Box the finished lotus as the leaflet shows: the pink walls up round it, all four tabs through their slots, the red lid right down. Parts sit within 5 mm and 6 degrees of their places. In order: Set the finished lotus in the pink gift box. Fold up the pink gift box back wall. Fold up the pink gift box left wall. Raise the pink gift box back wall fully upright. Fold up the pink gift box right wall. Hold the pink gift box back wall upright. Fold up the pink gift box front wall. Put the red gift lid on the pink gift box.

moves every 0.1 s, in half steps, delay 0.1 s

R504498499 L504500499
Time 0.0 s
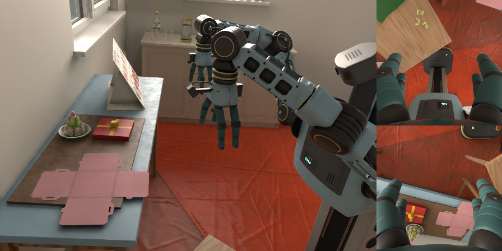C529 R519608536500600500531500405112t519434631i519566631m481566631r481434631e591571554 L525596425500600500469500595112t519566631i519434631m481434631r481566631e588577401

R504496499 L504496499
R504488499e498490499 L504488499e499492502
R502476499e498478499 L504478499e499476498
R501462498e498462499 L505464496e500460494
R503450497e498454499 L505452496e499456502
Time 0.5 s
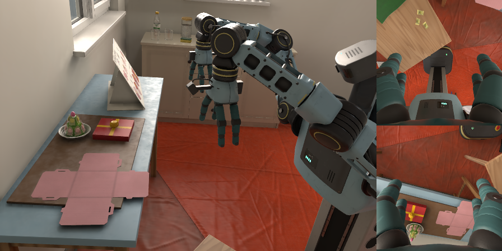C529 R519605536500600500531500405112t519434631i519566631m481566631r481434631e591568554 L525592425500600500469500595112t519566631i519434631m481434631r481566631e588574401

R503440497e497446497 L503440497e498454515
R504434499e497442497 L504434499e499450519
R502434499e497442497 L504436499e500446515
R502436499e497442497 L504438499e500446508
R504440499e498444499 L504442499e499446502
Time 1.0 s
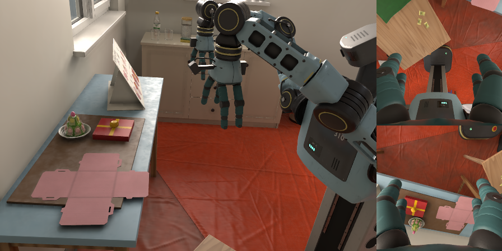C529 R519592536500600500531500405112t519434631i519566631m481566631r481434631e591556554 L525579425500600500469500595112t519566631i519434631m481434631r481566631e588562404

R503440497e498444499 L504440499e499446502
R504442499e498444499 L504442499e498446501
R504442499e498444499 L504442499e498446501
R504444499e498444499 L504444499e498446499
R503440497e498444499 L504442499e498446501
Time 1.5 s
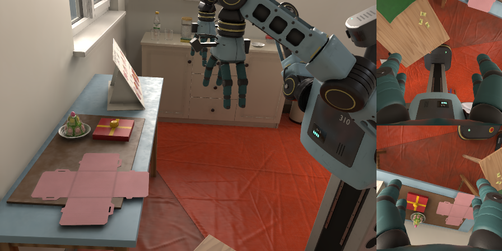C529 R519579536500600500531500405112t519434631i519566631m481566631r481434631e591543554 L525567425500600500469500595112t519566631i519434631m481434631r481566631e588550404

R501442498e498444499 L503444497e498446499
R502442499e498444499 L503442497e498446499
R504440499e498444499 L503442497e498446501
R504442499e498444499 L504442499e498446501
R504442499e498444499 L506442498e498446501
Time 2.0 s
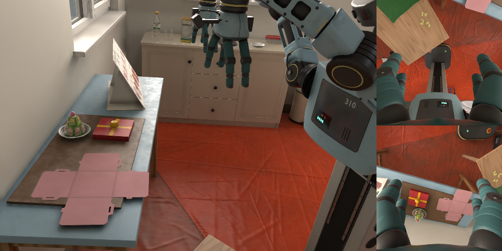C529 R519567536500600500531500405112t519434631i519566631m481566631r481434631e591531554 L525554424500600500469500595112t519566631i519434631m481434631r481566631e588537404

R504444499e498444499 L506444498e498446499
R504448499e498446501 L504450499e496448493
R503456497e499450502 L504458499e499448482
R503468497e499464502 L503470497e500462485
hold
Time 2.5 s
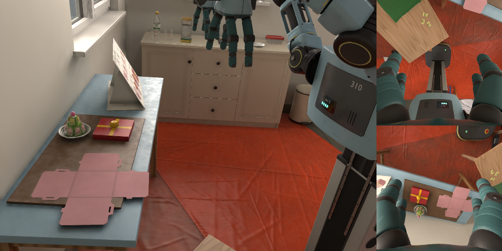C529 R519557536500600500531500405112t519434631i519566631m481566631r481434631e591519554 L525544425500600500469500595112t519566631i519434631m481434631r481566631e588525401

hold
hold
hold
R501500496498498501500
R498510486492496502500e497504503
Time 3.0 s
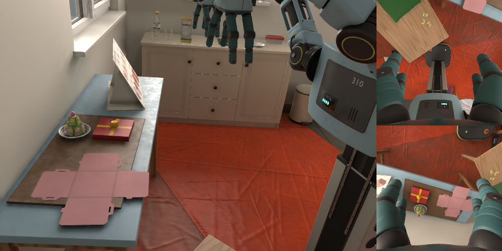C529 R519556536500600500531500405112t519434631i519566631m481566631r481434631e591519554 L525543425500600500469500595112t519566631i519434631m481434631r481566631e588525401

R494524471480492503500e498508507
R489540451469490507500e499512511 L506500498
R483554432455488508500e497518518
R479560410441488512500e496524522
R476562392427492514500e495532528
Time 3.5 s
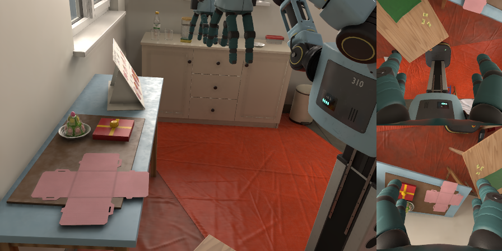C529 R515565525497597475539478410112t519434631i519566631m481566631r481434631e591522557 L525543425500600500469500595112t519566631i519434631m481434631r481566631e588525401

R475558378416502517500e496538532
R469550372407514517500e495544535
R462540378402530515500e496550537
R454536394403548510500e496556537
R447544419411568500500e496562537
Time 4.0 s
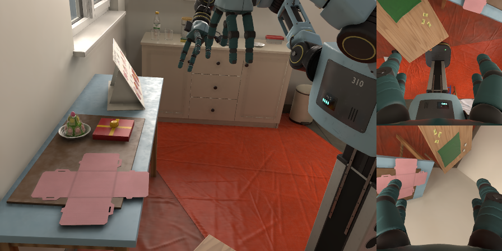C529 R507576497480561423535431437112t519434631i519566631m481566631r481434631e590530564 L525543425500600500469500595112t519566631i519434631m481434631r481566631e588524401

R445568451423584486500e493566535
R455606481441596468500e493568533
R471646508462602454500e490574532
R484672531490596449500e485586529
R481672553519582455500e475598523
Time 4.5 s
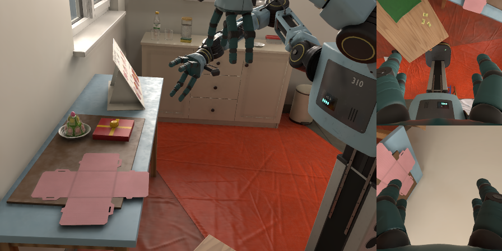C529 R495602495435541437477409464112t519434631i519566631m481566631r481434631e588545571 L525543425500600500469500595112t519566631i519434631m481434631r481566631e588525401

R470652562544562465500e463614515
R462630556562538470500e447622502
R472616533573512465500
R497606503573488457500
R524590475569468450500e419596456
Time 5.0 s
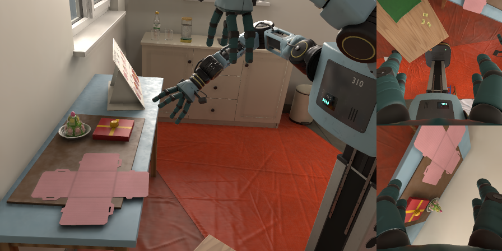C529 R489628505438574473452437439112t519434631i519566631m481566631r481434631e577570571 L525543425500600500469500595112t519566631i519434631m481434631r481566631e588525401

R546570456562452446500e416576442
R559544444555440445500
R565526443548436447500
R564508447539436452500
R558498455530440458500e442520441
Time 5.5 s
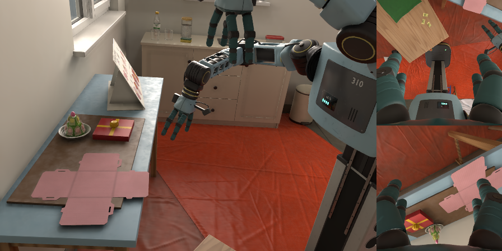C529 R501639495479597490470484406112t519434631i519566631m481566631r481434631e561583559 L525543425500600500469500595112t519566631i519434631m481434631r481566631e588525401

R549490466523448464500
R537488475518460474500
R526488482512474482500
R514492490508486490500
hold
